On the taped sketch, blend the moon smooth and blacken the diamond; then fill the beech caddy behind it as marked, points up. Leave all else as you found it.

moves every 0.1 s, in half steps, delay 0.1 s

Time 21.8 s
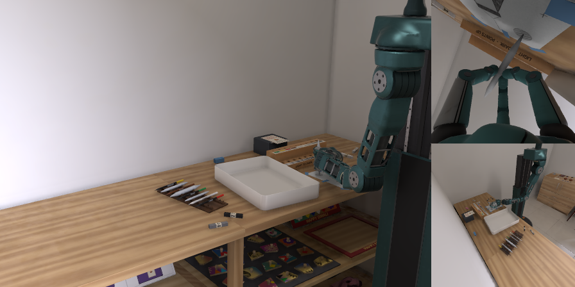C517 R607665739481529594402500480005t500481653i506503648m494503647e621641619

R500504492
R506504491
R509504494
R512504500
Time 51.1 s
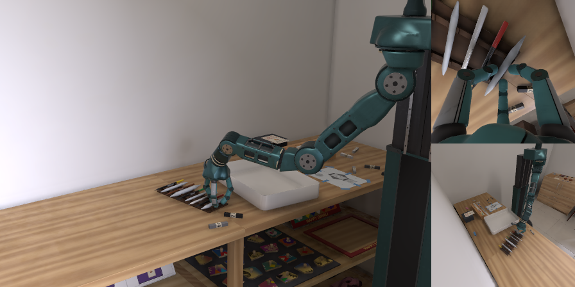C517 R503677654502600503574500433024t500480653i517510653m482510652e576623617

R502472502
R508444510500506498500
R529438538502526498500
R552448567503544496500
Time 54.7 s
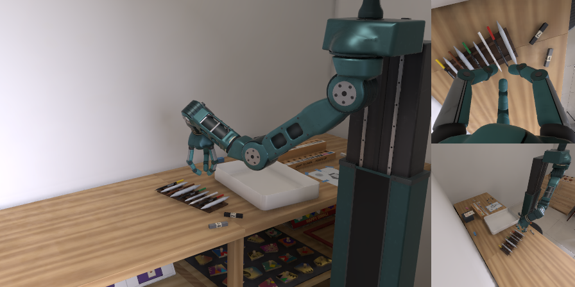C517 R488648653508599506480507402024t500480653i517510653m483510652e527614593

R503500505 B552499477
B544499480
B532499486
B516500493
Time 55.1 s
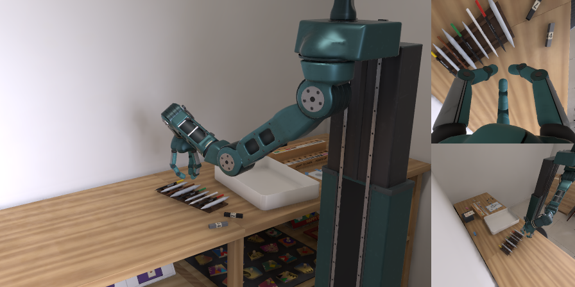C517 R476648647509599505474508404024t500480653i517510653m483510652e513614585

hold
R507498503
hold
hold
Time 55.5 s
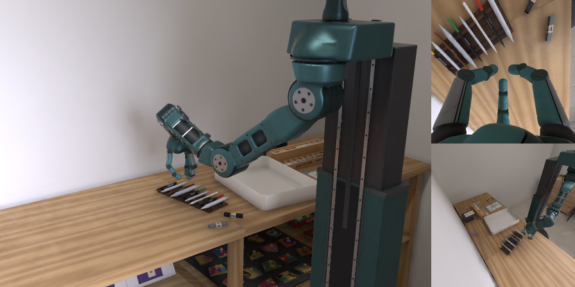C517 R476648646509599505473507404024t500480653i517510653m483510652e513614585

hold
hold
R500500500
hold
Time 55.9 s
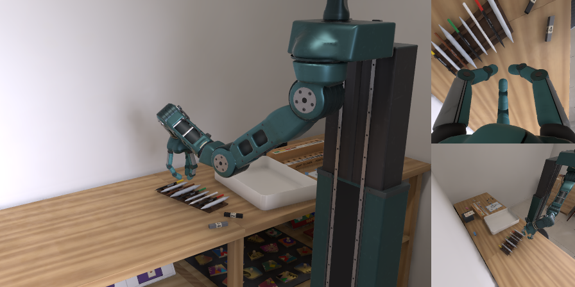C517 R475648646509599505473508404024t500480653i517510653m483510652e513614585

hold
R502502502500502500500t500503499i499499500
R518514514504512499500t500507499i495497500m503498501
R537528529508524500500
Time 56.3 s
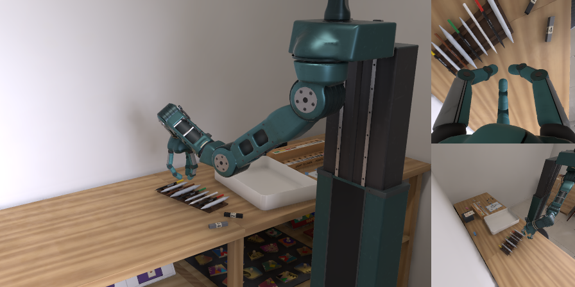C517 R476649647509599505472508404022t500481653i517510653m483510652e513614585

R558544546513534498500t500505500i495497500m504498500
R572552559515540499500t500505500i495497500m505497500
R573552557516542499500t500505500i495497500m505497500
R566550551516540499500t500505500i495497500m505497500
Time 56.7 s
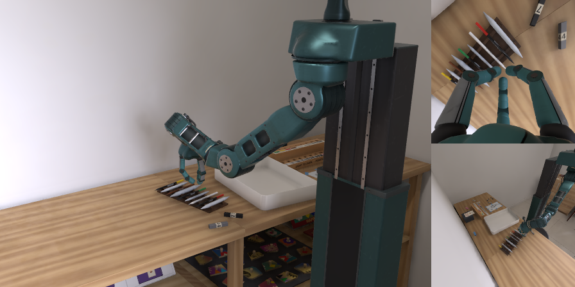C517 R490659657512599512448516416009t500489653i511506653m487507653e519615589

R547548533512528500500t500505500i495497500m505497500
R525546517506516499500t500504500i495497499m505497499
R509540506m505497500
R502530502t500505497i494496496m505497497
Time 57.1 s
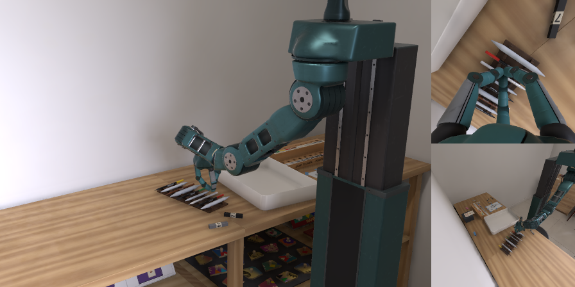C517 R498669664516597516433522429000t500493653i507504654m492505653e520614591

R500516500t500506497i493496496m506497496
Ri492496496
hold
hold
hold
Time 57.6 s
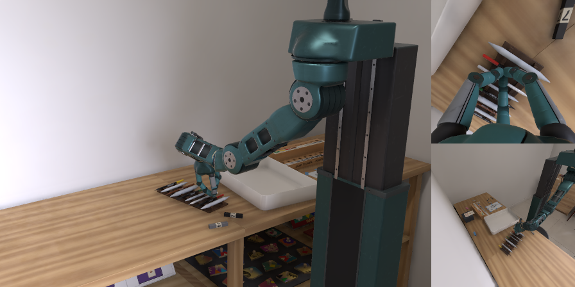C517 R498672664516597516434523429000t500493653i507504653m493504653e520614592

Ri494496496
R500502500t500505497
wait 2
Rt500504498i494497497
hold
R498506498
R499514496
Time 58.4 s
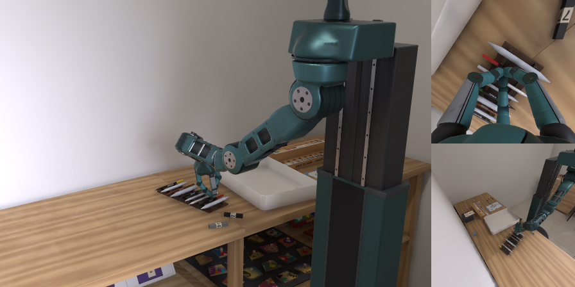C517 R498673664516597516434523429000t500493653i507504653m493504653e520614592

R498516498
R500514500
R498508500t500504498i495497497
R497504495
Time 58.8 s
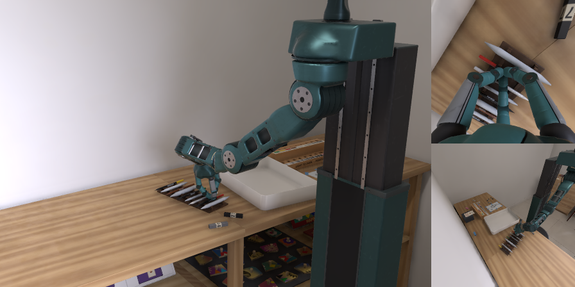C517 R498675664516597516434523429000t500493653i507504653m492504653e520614592

R492504488500500502500t500508496i489494494m510494495
R485502483t500509496i488493493m511493494
R480502478500500500500t500510495i487492492m512493493
R482502478t500510495i485492491m513492492
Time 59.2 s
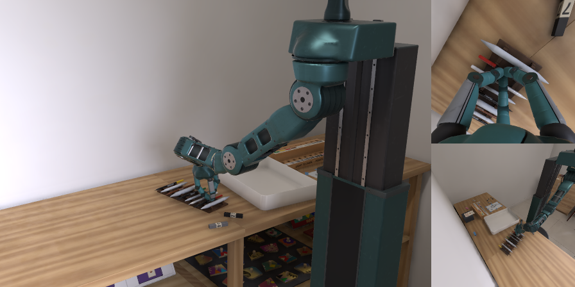C517 R496675661515597517433522429000t500494653i507504653m493504653e519615590

R488500486t500511494i484491490m515492491
R495498495t500512493i483490489m516491490
R498498498t500513493i481489488m517490489
Rt500514492i480489487m518490488
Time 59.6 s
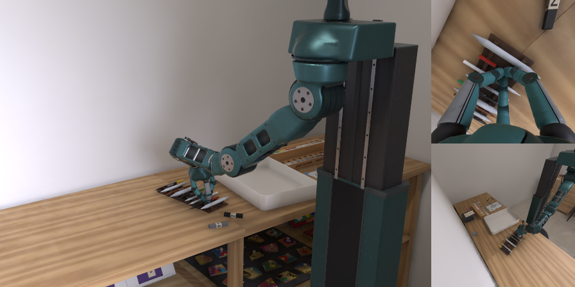C517 R494675659515597517433523429000t500494652i507504653m493504653e518615589

R500500500t500515492i479488486m519489487
Rt500515491i478488485m520489486
Rt500516491i477487484m521488486
Rt500501497i494497495m504498497
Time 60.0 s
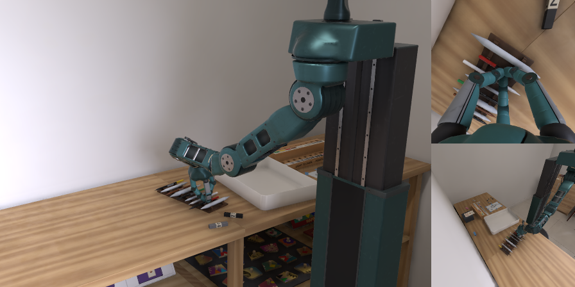C517 R493675659515597517433523429000t500495652i507504654m493504653e518615589

Rt500492499i507504500m493504500
Rt500490500
Rt500487502i507504500m493504500
Rt500484503i505503499m495503500
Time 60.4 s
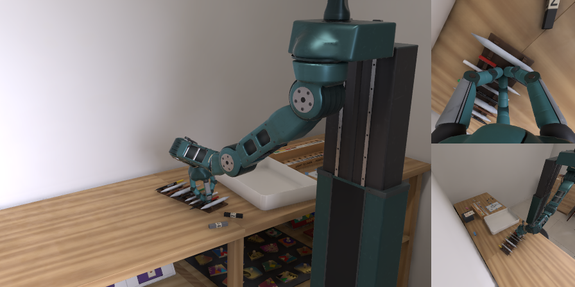C517 R493675659515597517433523429011t500487652i512507653m488507652e518615589

Rt500484502i503502499
Rt500483502m499501500
Rt500483501
Rt500483500
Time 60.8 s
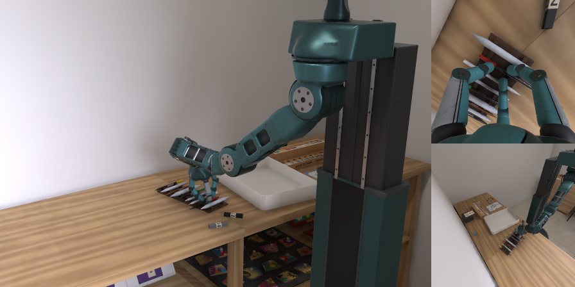C517 R493675659515597517433523429030t500466655i515509652m484509652e518615589

Rt500483499
Rt500483498
Rt500486498
hold
